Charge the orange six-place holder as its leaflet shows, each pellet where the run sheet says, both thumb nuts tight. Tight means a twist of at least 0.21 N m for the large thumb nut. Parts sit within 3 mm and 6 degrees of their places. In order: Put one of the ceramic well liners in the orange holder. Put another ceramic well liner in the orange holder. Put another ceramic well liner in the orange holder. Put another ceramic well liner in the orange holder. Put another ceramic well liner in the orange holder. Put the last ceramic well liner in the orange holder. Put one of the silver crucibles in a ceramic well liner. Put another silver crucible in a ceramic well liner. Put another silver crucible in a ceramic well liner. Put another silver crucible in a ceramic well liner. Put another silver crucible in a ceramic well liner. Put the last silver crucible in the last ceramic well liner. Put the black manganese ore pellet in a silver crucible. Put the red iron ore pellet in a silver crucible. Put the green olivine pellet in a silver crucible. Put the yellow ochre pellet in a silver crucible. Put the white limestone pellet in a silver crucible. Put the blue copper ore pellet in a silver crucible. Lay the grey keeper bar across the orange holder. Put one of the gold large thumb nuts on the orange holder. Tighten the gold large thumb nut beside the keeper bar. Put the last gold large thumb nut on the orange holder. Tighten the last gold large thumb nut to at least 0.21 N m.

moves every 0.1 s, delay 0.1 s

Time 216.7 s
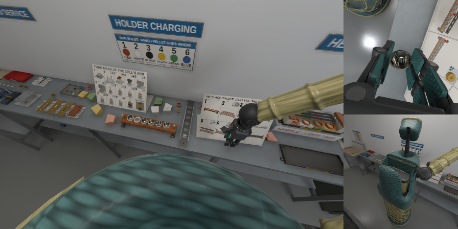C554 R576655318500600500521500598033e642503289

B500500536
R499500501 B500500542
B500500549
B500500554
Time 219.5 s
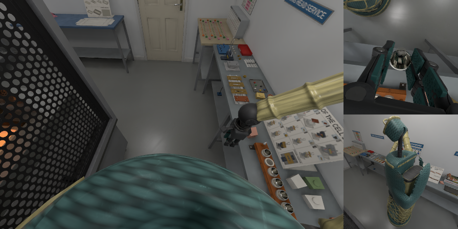C554 R576655319500600500521500598033e642503291

B500500534
R500499499 B500500528
B500500522
B500500515
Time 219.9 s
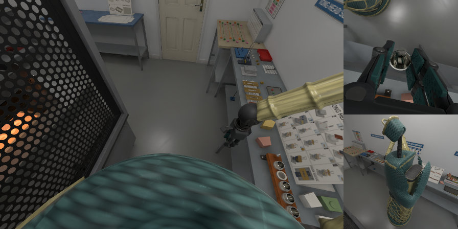C554 R576655318500600500521500598033e643503289

R501500499 B500500508
B501500502
B505500500
B510500500
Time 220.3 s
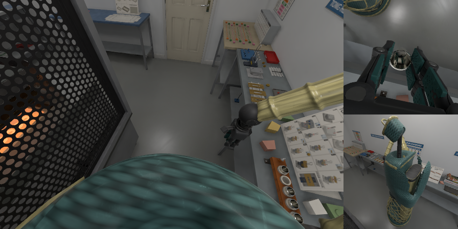C554 R576655318500600500521500598033e643503288

B516500499
B522500499
B527500500
B532500500
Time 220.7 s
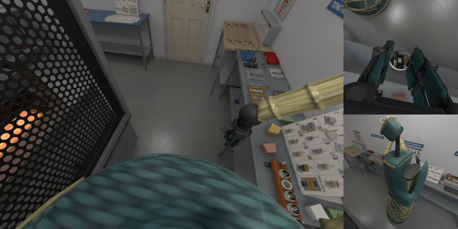C554 R576655318500600500521500598033e644503289

B538500500
B543500500
B546500500
B551500500
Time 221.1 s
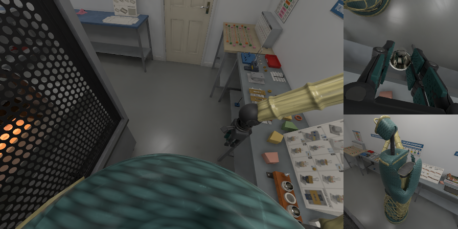C554 R576655318500600500521500598033e644503290

B555500500
B559500500
B561500500
B564500501
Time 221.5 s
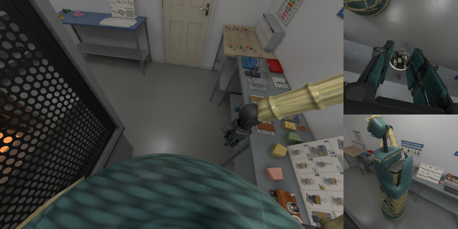C554 R576655318500600500521500598033e644503291

B566500501
B568500500
B569500500
B571500500
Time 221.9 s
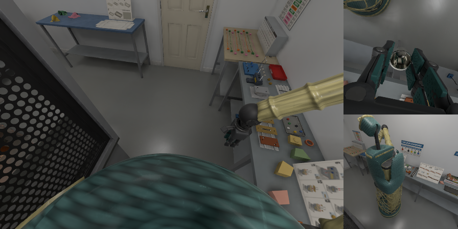C554 R576655318500600500521500598033e644503291

B572500500
B571500501
B571500501
B569500500
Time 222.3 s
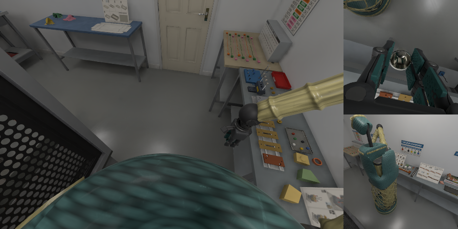C554 R576655318500600500521500598033e644503291

B569500500
B566500500
B564500501
B561500501
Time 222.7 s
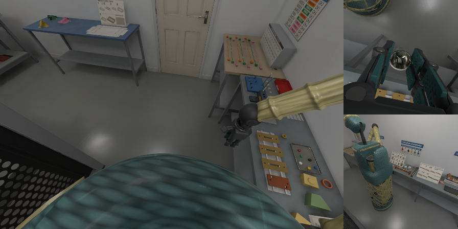C554 R576655318500600500521500598033e644503291

B558500500
B555500500
B551500500
B546500500
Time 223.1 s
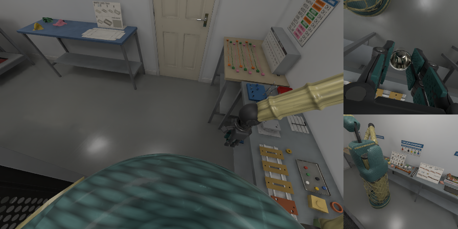C554 R576655318500600500521500598033e644503290

B543500500
B538500500
B533500500
B528500501
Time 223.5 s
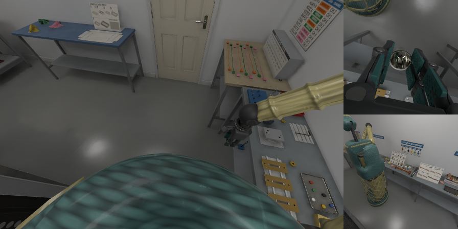C554 R576655318500600500521500598033e643503289

B522500501
B516500500
B511500500
hold
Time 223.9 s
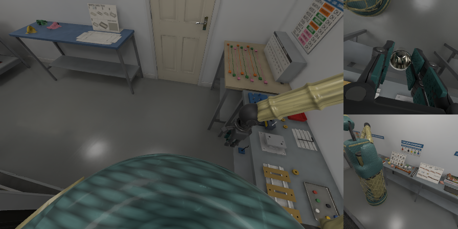C554 R576655318500600500521500598033e643503288

B501500498
R499499499 B500500492
B500500485
B500500479
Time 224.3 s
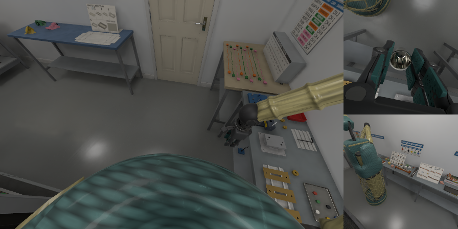C554 R576655318500600500521500598033e644503287

B499500473
B499500466
R500499499 B500500460
B500500454
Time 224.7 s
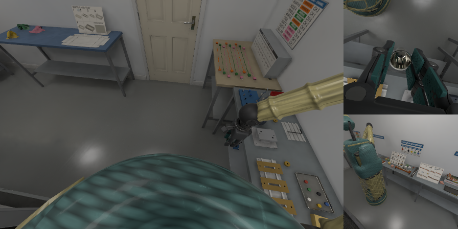C554 R576655318500600500521500598033e644503285

B500500448
R500500499 B500500442
R500499498500501500500 B500500438
R500499499 B500500433
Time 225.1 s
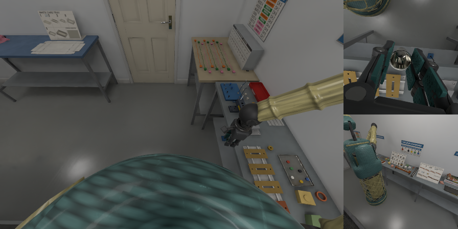C554 R576655318500600500521500598033e645503284

B500500429
B500500426
R500500499 B500500423
B500500420
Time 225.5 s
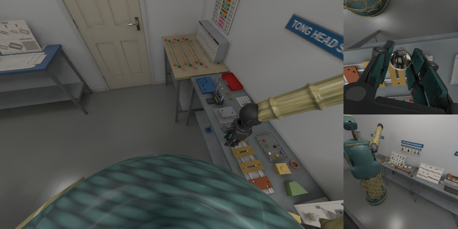C554 R577655318500600500522500598033e643503287

B500500419
B500500416
B500500415
B500500414
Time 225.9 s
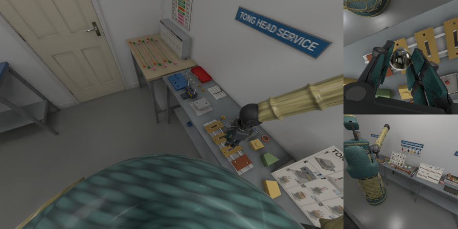C554 R577655318500600500522500598033e646503282

B500500416
B500500415
B500500416
B500500418
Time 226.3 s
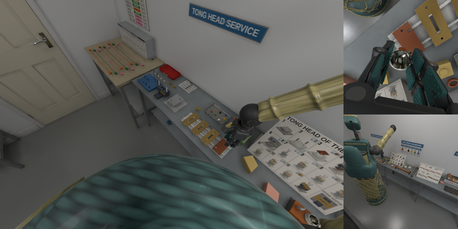C554 R577655318500600500522500598033e643503287

B500500421
B500500423
B500500426
B500500431
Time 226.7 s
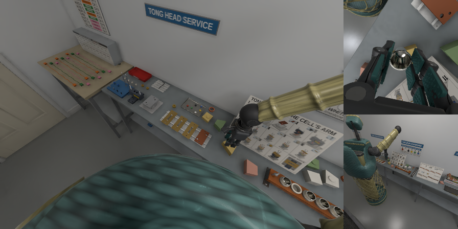C554 R577655318500600500522500598033e645503283

B500500435
B500500440
B500500444
B500500450
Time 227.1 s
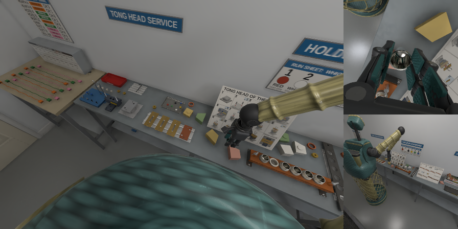C554 R577655318500600500522500598033e643503287

R499500501 B500500456
B500500462
B500500469
R498499500 B500500475
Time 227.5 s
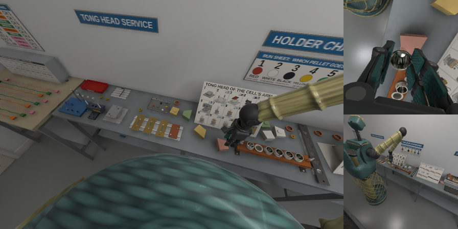C554 R577655318500600500521500598033e644503286

B500500482
B500500488
R499500501500499500500
hold
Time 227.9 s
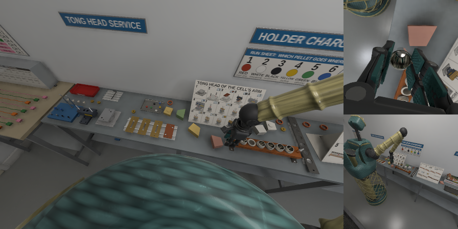C554 R576655318500600500521500598033e643503288

hold
hold
hold
R505495501
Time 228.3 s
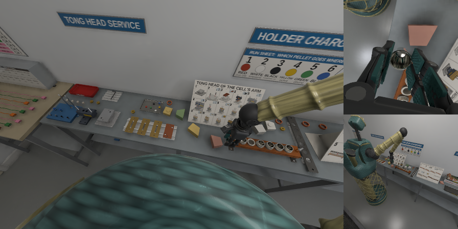C554 R576655318500600500521500598033e643503288

R511491502
R521492504
R532497506e518502474
R541503508e522507472
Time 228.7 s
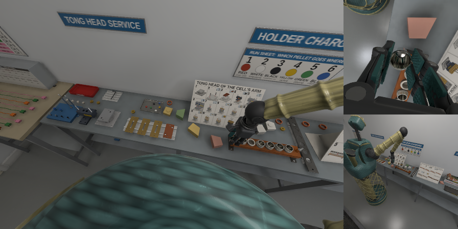C554 R585652320500600500521500598033e649502279

R546507509e522510474
R548509509e520511476
R546511509e518513479
R545514509499499499500e517515484
